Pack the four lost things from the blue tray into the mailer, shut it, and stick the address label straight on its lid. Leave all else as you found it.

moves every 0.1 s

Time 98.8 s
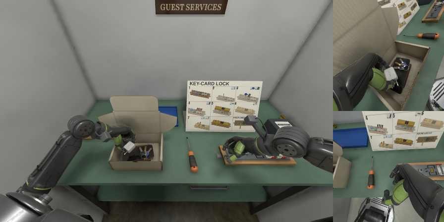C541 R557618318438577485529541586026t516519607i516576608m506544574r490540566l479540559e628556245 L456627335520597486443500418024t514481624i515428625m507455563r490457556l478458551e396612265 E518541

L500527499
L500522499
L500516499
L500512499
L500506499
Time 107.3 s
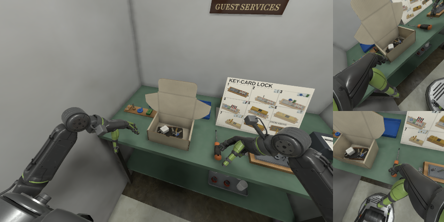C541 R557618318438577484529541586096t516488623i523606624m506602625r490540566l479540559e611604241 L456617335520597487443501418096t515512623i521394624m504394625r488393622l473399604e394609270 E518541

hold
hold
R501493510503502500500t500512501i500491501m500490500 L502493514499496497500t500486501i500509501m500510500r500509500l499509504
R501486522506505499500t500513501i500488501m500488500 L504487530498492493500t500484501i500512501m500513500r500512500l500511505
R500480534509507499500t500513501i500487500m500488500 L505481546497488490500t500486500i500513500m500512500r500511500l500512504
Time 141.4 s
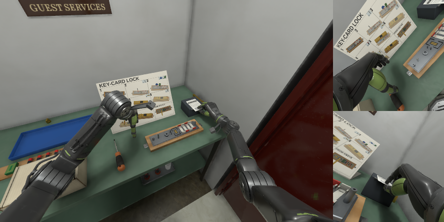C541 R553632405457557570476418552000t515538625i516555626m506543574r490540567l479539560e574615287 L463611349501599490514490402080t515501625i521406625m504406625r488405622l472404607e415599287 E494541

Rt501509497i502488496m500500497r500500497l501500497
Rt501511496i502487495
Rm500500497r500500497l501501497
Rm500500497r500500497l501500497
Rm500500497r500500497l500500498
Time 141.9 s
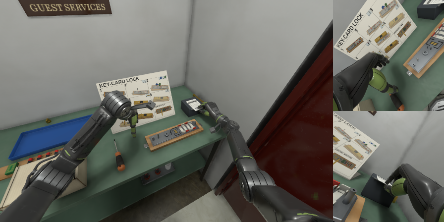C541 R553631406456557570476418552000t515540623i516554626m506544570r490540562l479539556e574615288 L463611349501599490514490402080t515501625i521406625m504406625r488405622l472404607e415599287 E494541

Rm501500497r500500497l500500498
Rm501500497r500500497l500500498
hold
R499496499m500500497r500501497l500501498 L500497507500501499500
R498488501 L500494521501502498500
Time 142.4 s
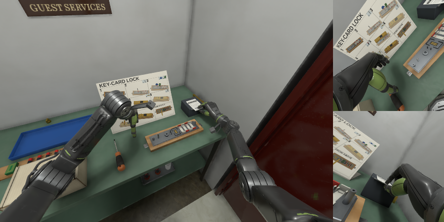C541 R553631406456557570476418552000t515541623i516554626m507544566r490540558l479540553e574615288 L463610350502599489513489401080t515501625i521406625m504406625r488405622l472404607e416599288 E494541

R498480503 L501490537502503496500
R498474504t501507498i502488496m500501498r499501499l500501499e511492505 L502487550502504495500
R498465504 L502485556502505494500
R497454504 L502485556503505494500
R500455497500502500500t501508497i502490496r500502499l500501500 L501488545503504495500
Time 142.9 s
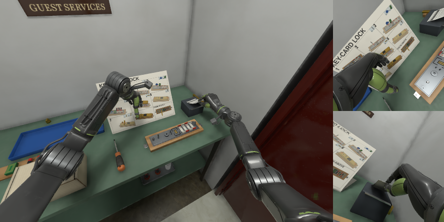C541 R552616408457557570476418552000t515540624i517551625m507545563r490541556l478541551e581611289 L464605376510599491505491401080t515501625i521406626m504406625r488405622l472404607e424588297 E494541

R505469485500505500500 L501492528502502497500
R507482477500506500500 L500494516502501498500
R507486475500507500500 L500495511502501498500
R506489476500506500500e532491481 L499496509
R504493477501505500500
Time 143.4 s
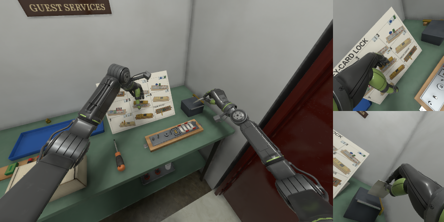C541 R556605399465558574481419555000t516541623i517551625m507545563r490543556l478542551e599607279 L465602387514599493502493400080t515501625i521406626m504406625r488405622l472404607e429581302 E494541

R504497478500505501500
R505498478500505500500
R506499479500505500500
R507500479500506500500
R510500471500508499500
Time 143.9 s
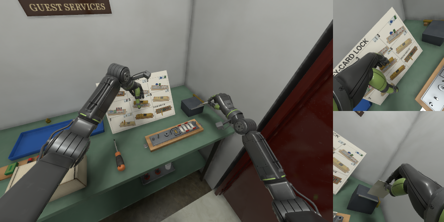C541 R560605388472557577487418556000t516541623i517551625m507545563r490543556l478542551e592619267 L465602388514599493502493400080t515501625i521406626m504406625r488405622l472404607e429581302 E494541

R514500458500511499500 L500499499
R517501453500513499500
R515501460500511499500
R509500475500507499500
hold
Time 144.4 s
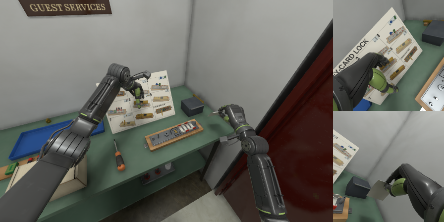C541 R568605369488558581496418558000t516541623i517551625m507545563r490543556l478542551e579630249 L465601388514599493502493400080t515501625i521406626m504406625r488405622l472404607e429581302 E494541

R500499499
hold
hold
hold
R498498498
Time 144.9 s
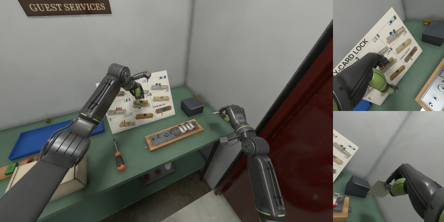C541 R568605369489558581496419558000t516541623i517551625m507545563r490543556l478542551e578630248 L465602388514599493502493400080t515501625i521406626m504406625r488405622l472404607e429580302 E494541

R497498498 L498498498
hold
hold
Rt502508498
hold
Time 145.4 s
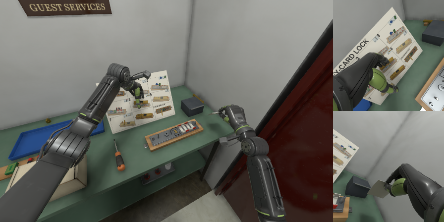C541 R568605368489558581496419558000t516541623i517551625m507545563r490543556l478542551e578630248 L464601388514599493502493400080t515501625i521406626m504406625r488405622l472404607e429580302 E494541

hold
B497505507
B493514520
B487525534
B481535546
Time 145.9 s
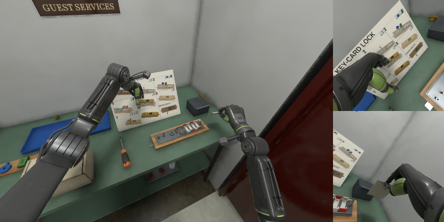C541 R566606368488558581496419558000t516541624i517551625m507545563r490543556l478542551e575630247 L463601387513599493502493400080t515501625i521406626m504406625r488405622l472404607e426581300 E494541

B476542557
B473548565
B470552571
B469553574
B469553574
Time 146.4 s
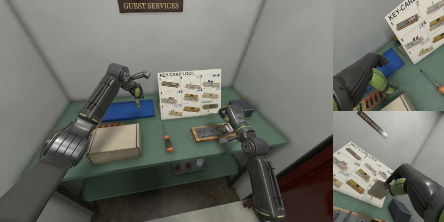C541 R568605368489558581496419558000t516541624i517551625m507545563r490543556l478542551e578630247 L464601387514599493502493400080t515501625i521406626m504406625r488405622l472404607e429581301 E494541

B470552572
B472548567
B475542560
B480535549
R503500500500500501500 B486527536
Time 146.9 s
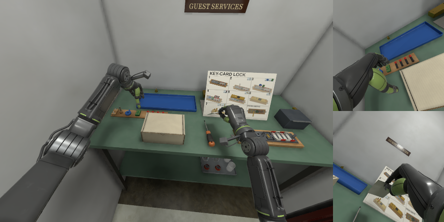C541 R568605369489558581496418558000t516541624i517551625m507545563r490543556l478542551e580630249 L465601388515599493502493400080t515501625i521406626m504406625r488405622l472404607e431581302 E494541

B492517523
B497507510
hold
hold
hold
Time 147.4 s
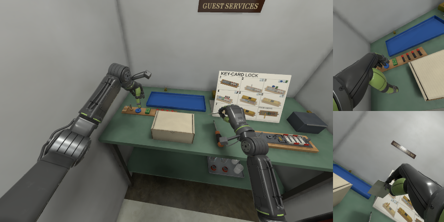C541 R568606369488558581496419558000t516541624i517551625m507545563r490543556l478542551e577630248 L465602388514599493502493400080t515501625i521406626m504406625r488405622l472404607e429580302 E494541

hold
hold
hold
hold
hold
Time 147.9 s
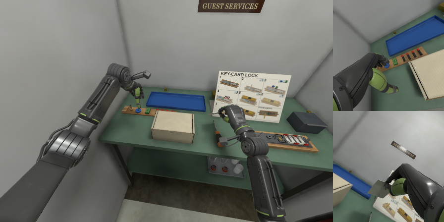C541 R568605368488558581496419558000t516541624i517551625m507545563r490543556l478542551e578630248 L464601388514599493502493400080t515501625i521406626m504406625r488405622l472404607e429581302 E494541

hold
R487493497496502502500
R472487495492504504500e461508516
R458483495490505506500e458505521
R450482496490506506500e461501524
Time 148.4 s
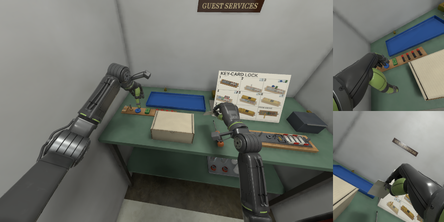C541 R557602367488565575504425566000t516541624i517551625m507545563r490543556l478542551e565632254 L464601388514599493502493400080t515501625i521406626m504406625r488405622l472404607e429580302 E494541

R446484498492507505500t503508497e465498524
R444487500495506503500e470496521
R445492503500505500500e477496516
R445496506505504497500e483496512
R446501509509503495500e489496510
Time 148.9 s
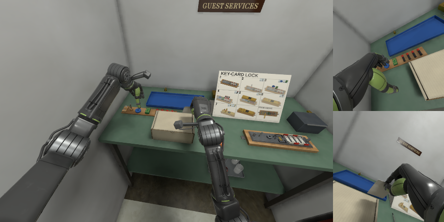C541 R528597369494568573513428568000t516541624i517551625m507545563r490543556l478542551e550631263 L465601388514599493502493400080t515501625i521406626m504406625r488405622l472404607e429580302 E494541

R450504511510502494500e494496511
R460505509509501494500e497496511
R473503506508501496500e499496510
R487501502e501498506
hold
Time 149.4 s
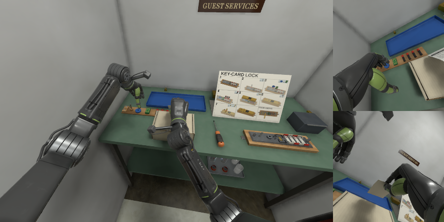C541 R510598373501557582509418557000t516541624i517551625m507545563r490543556l478542551e548629267 L465601388514599493502493400080t515501625i521406626m504406625r488405622l472404607e429581302 E494541

R501499499
hold
hold
hold
R501499500
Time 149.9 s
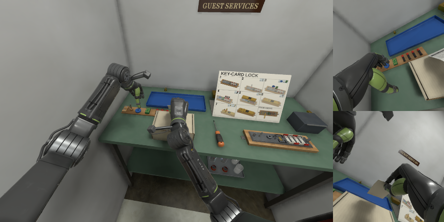C541 R510598373501557582509418557000t516541624i517551625m507545563r490543556l478542551e549629267 L465601388514599493502493400080t515501625i521406626m504406625r488405622l472404607e429580302 E494541

R502500500
hold
hold
hold
R500509498500504499500e500500499
R499518498500507499500e501500499
